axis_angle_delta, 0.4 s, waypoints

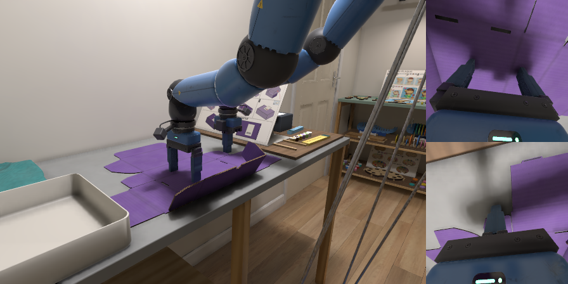R 565 -126 12, 0 -1 -100, -100 1 0, 0. L 504 127 15, 0 0 -100, 100 -1 0, 93. Base. Camera -54 569 311, 68 -68 -28, -71 -71 0

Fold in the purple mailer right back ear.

right position: 0.1 0.8 1.5; rotation: 0.99 0.04 0.15 0.3; gripper: 0.0
left position: -0.3 0.0 -1.0; rotation: -0.54 -0.41 -0.74 0.2; gripper: 9.4
base: 0.0 0.0 0.0
